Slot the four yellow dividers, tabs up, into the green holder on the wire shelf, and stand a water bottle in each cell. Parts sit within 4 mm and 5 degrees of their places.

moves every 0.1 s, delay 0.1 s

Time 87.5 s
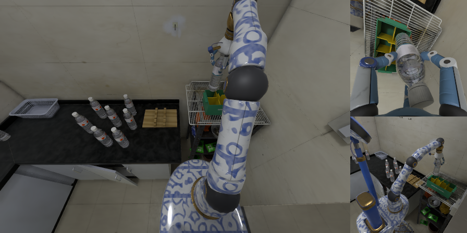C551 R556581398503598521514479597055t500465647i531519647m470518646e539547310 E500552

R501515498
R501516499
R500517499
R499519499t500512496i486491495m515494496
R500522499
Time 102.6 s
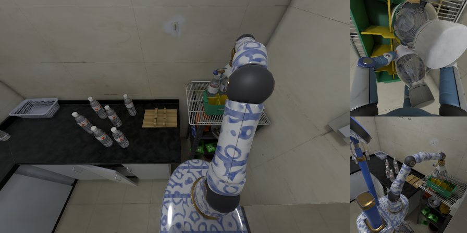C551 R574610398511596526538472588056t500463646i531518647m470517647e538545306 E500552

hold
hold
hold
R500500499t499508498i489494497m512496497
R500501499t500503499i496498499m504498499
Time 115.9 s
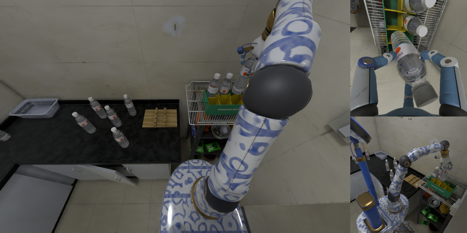C551 R587573383515593533539464585057t500463646i533519646m470517646e540537291 E500552

R515513533500506499500
R507511529501504499500
R502509522
R500504511501501500500
R499499503
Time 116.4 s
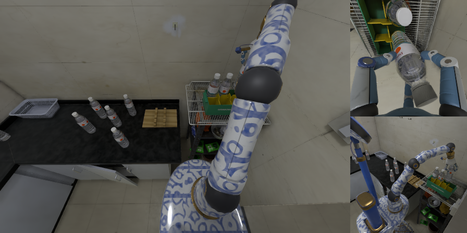C551 R593580397518593531546464581057t500463646i533519646m470517646e546548309 E500552

hold
hold
hold
R497503500499500501500
R495509500497500501500
R495514500497500501500e494501504
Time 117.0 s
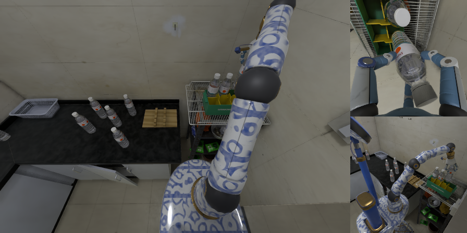C551 R593581398517594531546465581057t500463646i533519646m470517646e546548310 E500552

R497515499
R499516498
R500516498
R500519499
R499522499
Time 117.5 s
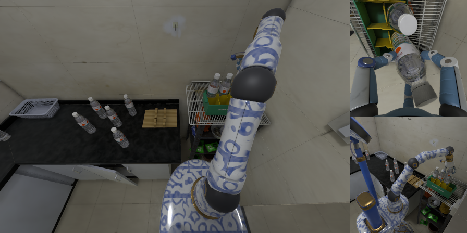C551 R591591398516594528546467582057t500463646i533519646m470517646e543548310 E500552

R500528499
R500533499
R500530498
R500522498
R500514498
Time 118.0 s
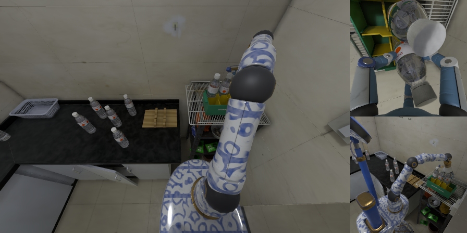C551 R591606398516594528546467582056t500463646i533519646m470517646e542547309 E500552

R499510499i485495496m515496496
R499504500
R500500499
hold
hold
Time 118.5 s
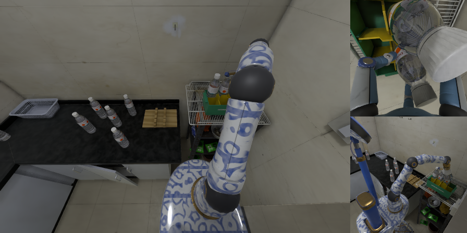C551 R591612398516594528546467582056t500464646i533519646m470517646e542547309 E500552

R500500500t500507498i488495497m511497497
R500501500t500502499i496498499m504499499
Rt500499500i501500500m499500500
R499501500t500498500i501500500m499500500
R499498500t500498500i501500500m499500500
R500492499t500497500i502501500m498501500
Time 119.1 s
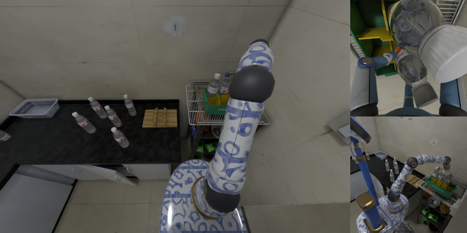C551 R592612398516594529546467582060t500463646i535521646m468519647e542547309 E500552

R500481499t500494500i505502500m494503500
R500471500t500493501i507504500m492505500
R500462500i504502500
R499458500i501500500m497502500
R492462497500498500500t500499500
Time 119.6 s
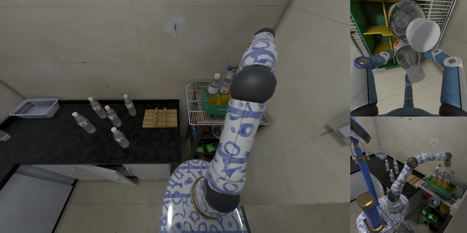C551 R591600398516594529546467582075t500455647i540524647m461523647e542547309 E500552

R483470494500496500500
R469477489501494500500
R458482485501493500500
R451487483501493500500
R449493484501493500500
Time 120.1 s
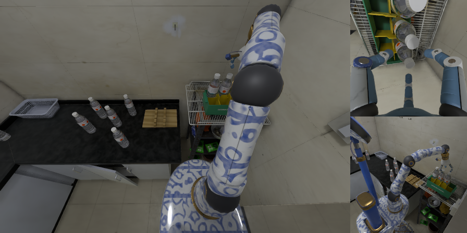C551 R579585394514594531540466585076t500454647i540523647m460523647e538542301 E500552

R448499485501492500500
R447503487501491500500
R448508490501491500500
R450514495501491500500
R451521502501490500500
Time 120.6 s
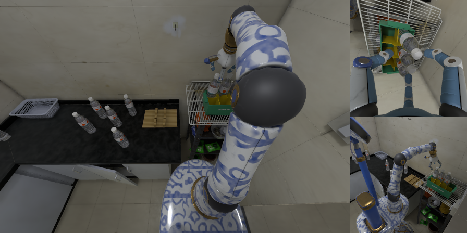C551 R549586386510593536525463589076t500454647i540523647m460523647e531534283 E500552

R455526510501489500500
R462530519501489501500
R468533526502490501500
R474533532502492500500
R479533536502493500500
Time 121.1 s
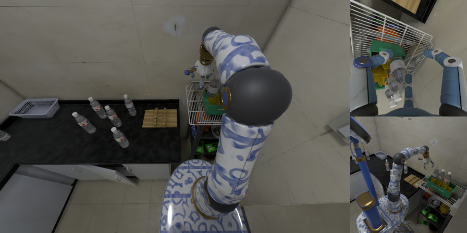C551 R528601395503592539508461592076t500454647i540523647m460523647e526537291 E500552

R483533540501493500500
R486532541501494500500
R487532543502494500500
R488532543502495500500
R488532544502495501500
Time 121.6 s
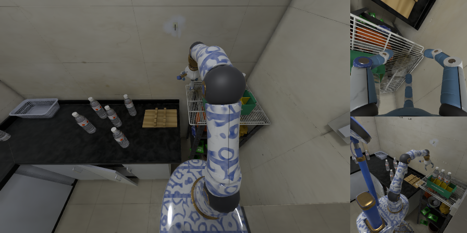C551 R519618416499591540497460591076t500454647i540523647m460523647e522550313 E500552

R488530543502495500500
R487527539502496500500
R487524534502497500500
R490517525502498501500
R494511517
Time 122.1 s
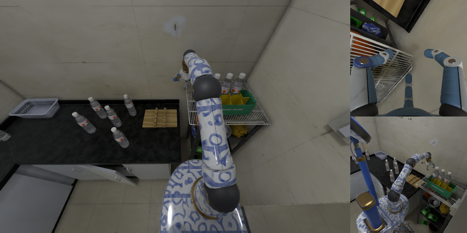C551 R512633436496591541491459591076t500454647i540523647m460523647e520569330 E500552

R498505508501499500500
hold
R500499500
hold
hold
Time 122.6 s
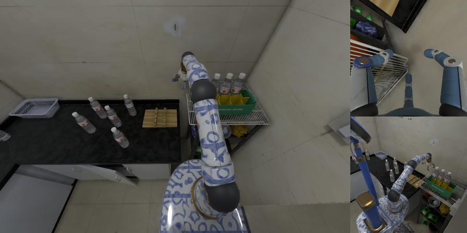C551 R510635439496591542490458590076t500454647i540523647m460523647e520572332 E500552

B500502500
B499506500
B498511500
B497515500
B496519500
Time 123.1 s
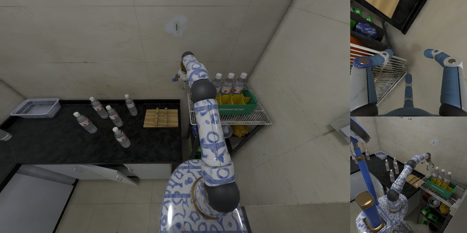C551 R510635439496590542490457590076t500454647i540523647m460523647e521572332 E500552

B495523500
B494527500
B493530500
B493534500
B492537500
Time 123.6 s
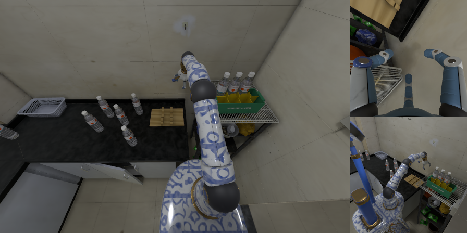C551 R510635439495590542490457590076t500454647i540523647m460523647e520572332 E500552

B492540500
B491543500
B491545500
B490547500
B490549500
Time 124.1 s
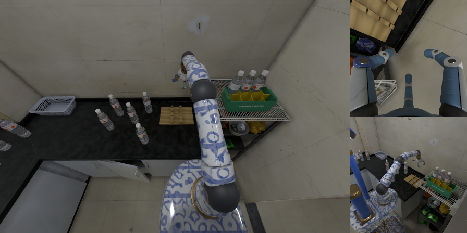C551 R510635439496590542490457590076t500454647i540523647m460523647e520572332 E500552

B489550500
B489551500
B489552500
B490552500
B489552500
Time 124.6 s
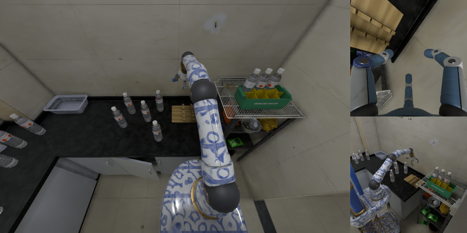C551 R510635439496590542490457590076t500454647i540523647m460523647e523572332 E500552

B489551500
B490550500
B490549500
B490547500
B490545500
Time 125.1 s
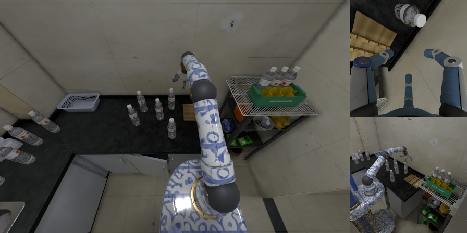C551 R510635439496591542490458590076t500454647i540523647m460523647e523572332 E500552

B491543500
B492540500
B493537500
B493534500
B493531500
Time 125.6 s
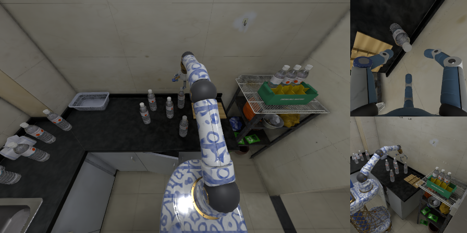C551 R510635439496590542490457590076t500454647i540523647m460523647e521572332 E500552

B494528500
B495523500
B496519500
B497514500
B498510500
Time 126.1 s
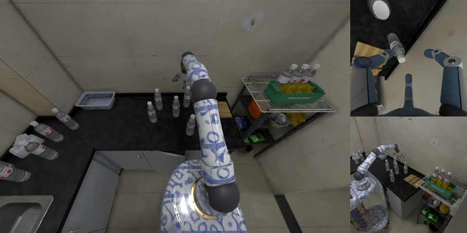C551 R510634439496590542490457590076t500454647i540523647m460523647e521572332 E500552

B499506500
B500504500
B500507500
B500516501
B501527501
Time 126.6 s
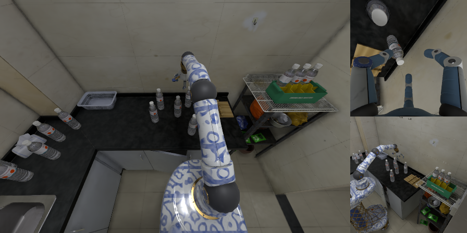C551 R510635439495590542490457590076t500454647i540523647m460523647e520572332 E500552

B501536501
B501543501
B501547501
B501550501
B501550501
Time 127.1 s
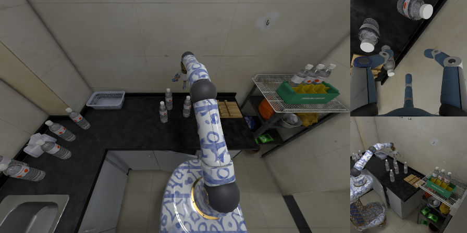C551 R510634439496590542490457590076t500454647i540523647m460523647e523572332 E500552

B501548501
B501542501
B501536501
B501528501
B501518500
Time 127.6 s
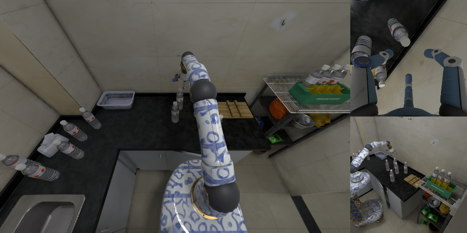C551 R510635439496590542490457590076t500454647i540523647m460523647e522572332 E500552

hold
hold
hold
hold
hold
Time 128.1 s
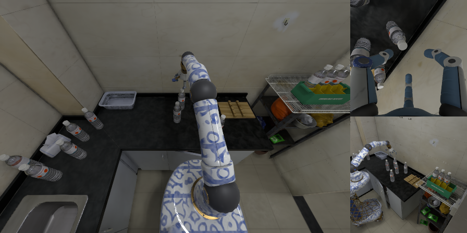C551 R510635439496590542490457590076t500454647i540523647m460523647e520572332 E500552

hold
hold
R499505502
R499512505
R498522509
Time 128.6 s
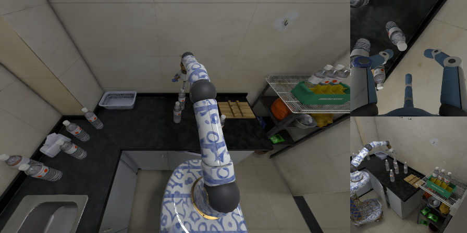C551 R510636440496590542490457590076t500454647i540523647m460523647e520572332 E500552

R498527512
R498524511
R498516508
R499508503
hold
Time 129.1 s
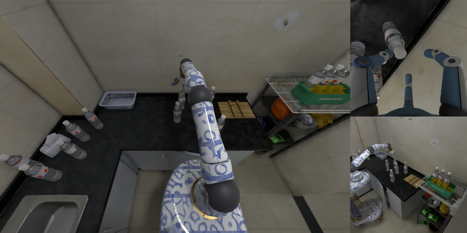C551 R509647444496591542490458590076t500454647i540523647m460523647e520582337 E500552

hold
R500499500
hold
hold
R501505498500501500500t500497500i502501500m498501500
R503511497
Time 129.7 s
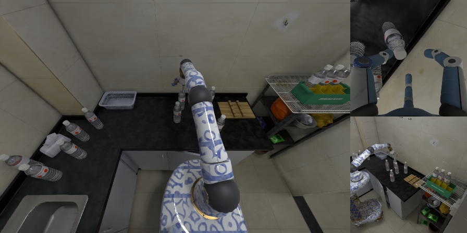C551 R509647444496590542490457590076t500454647i540523647m460523647e520583337 E500552

R504521496
R504531495i501501500
R502538496
R501540498
R501535500
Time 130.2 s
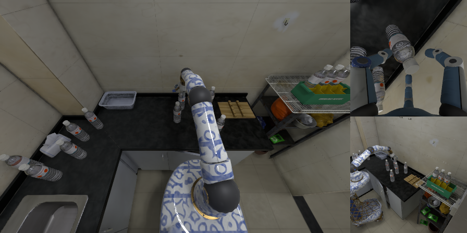C551 R510664443496591542490457590080t500452647i542524647m459524647e520585338 E500552

R501529500
R500520499
R500514499
R500507500
hold
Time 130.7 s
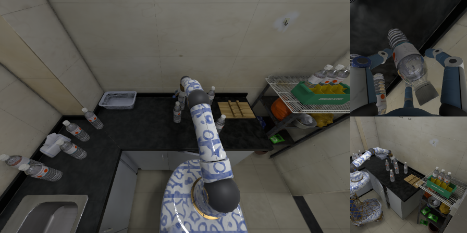C551 R511674443496591542490458590080t500452647i542524647m459524647e520589340 E500552

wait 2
Rt500505500i496498500m504497500
hold
Rt500505500i496498500m504497500
Rt500505500i496497500m504498500
Rt500505500i496497500m505498500
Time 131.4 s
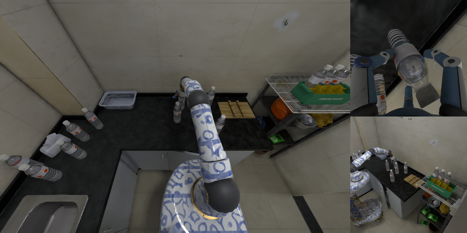C551 R511674443496591542490457590071t500457647i538522647m462521647e520590340 E500552

Rt500505500i496497500m505498500
Rt500501500i496498500m505498500
Ri495498500m504497500
Ri500501500m504497500
Rt500504499i496498499m503498499
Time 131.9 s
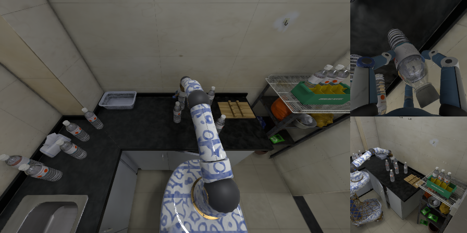C551 R511674443496591542490457590062t500460647i534520647m468519647e520590340 E500552

Rt500509498i491495498m508496498
Rt500513497i485491496m513493496
R500496500i485491495m514492495
R500490500
R501479500500501500500
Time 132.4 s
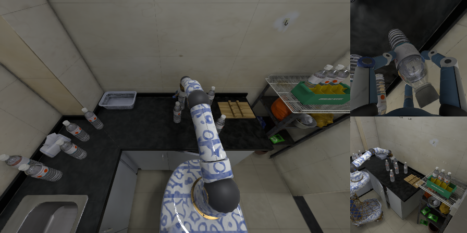C551 R511674442496591542490458590058t500462647i533518646m469517646e520590340 E500552

R502466498m513494496
R506454495500502500500i486493496
R511447491500503500500
R516445487499504500500
R519447484499504501500
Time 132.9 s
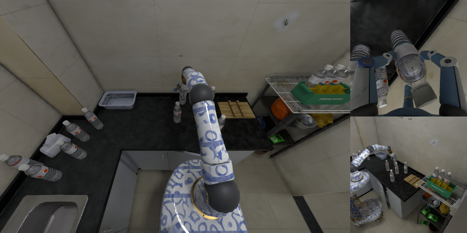C551 R515651439498591542494458591057t500462647i533518646m469517646e521576334 E500552

R522449483499504501500
R524450481499504500500
R526451480499504500500
R527453478499504500500
R530455477499505500500
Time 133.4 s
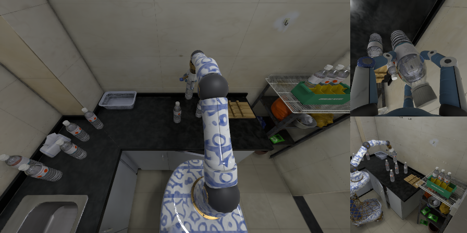C551 R528626429500591541501459591057t500462647i533518646m469517646e527559323 E500552

R531458476499505500500t500511497m514496496
R533461474499506500500
R536465472499506500500
R539471470498507500500
R542478468498508500500
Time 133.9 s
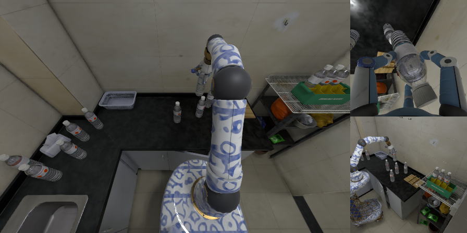C551 R546607415504592539511461591057t500463646i533518646m470517646e532547310 E500552

R542485467498509500500
R544490465498510500500
R544491465498510500500
R544489466498510500500
R542483467498510500500
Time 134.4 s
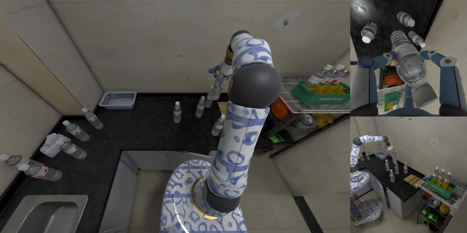C551 R569602398510593535527463589057t500463646i533518646m470517646e537540298 E500552

R541477468498509500500
R539472470499508500500
R538469471499507500500
R536467473499506500500
R532468475499504500500
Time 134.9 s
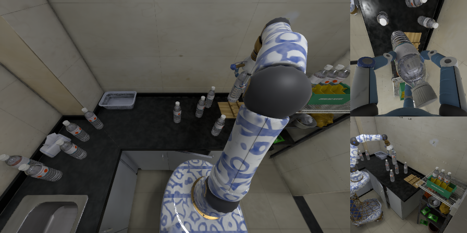C551 R588590383514594532539465585057t500463646i533518646m470517646e541537292 E500552

R525474480499503499500
R518481486
R509489493500501500500
hold
hold
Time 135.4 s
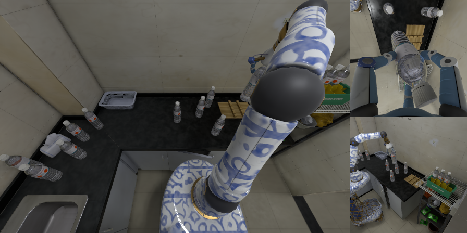C551 R598580375515594530542466584057t500463646i533518646m470517646e544537290 E500552

hold
hold
Ri485494496
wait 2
B500498500
B500491500
B499481499
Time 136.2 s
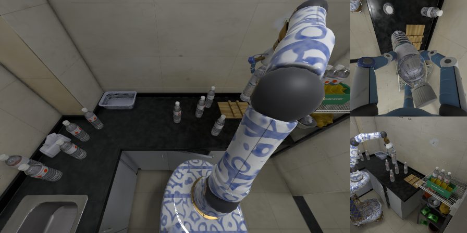C551 R598580375516594530542466584057t500463646i533518646m470517646e545537290 E500552

R502499499 B499470499
B499462499
B499456499
B499452499
B498449499
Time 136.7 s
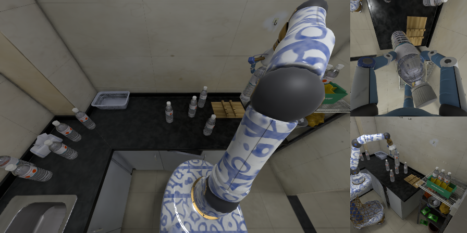C551 R598581375516594530542466584057t500463646i533518646m470517646e542537290 E500552

B498449498
B498451498
B499456499
R499498500 B499463499
B500472499
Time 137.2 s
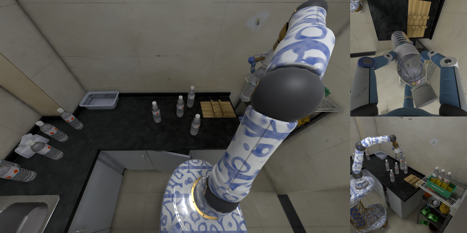C551 R598581375515594530542466584057t500463646i533518646m470517646e541537290 E500552

B500481500
B500491500
B500495500
B501493500
Rt500509498i484494496m514496496 B503486500
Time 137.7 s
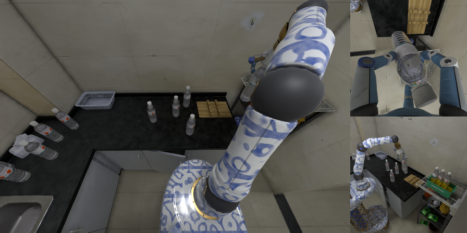C551 R598580375516594530542466584057t500463646i533518646m470517646e545537290 E500552

B504479500
B505472500
B506467500
B508461500
B509457501
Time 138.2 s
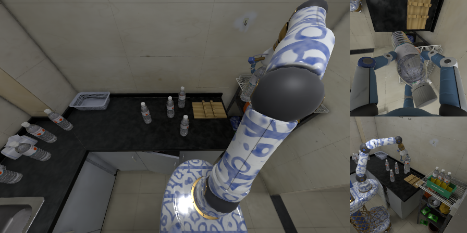C551 R598581375515594530542466584057t500463646i533518646m470518646e544537290 E500552

B509452501
B510448500
R500498499 B511443500
B512439501
B512437501
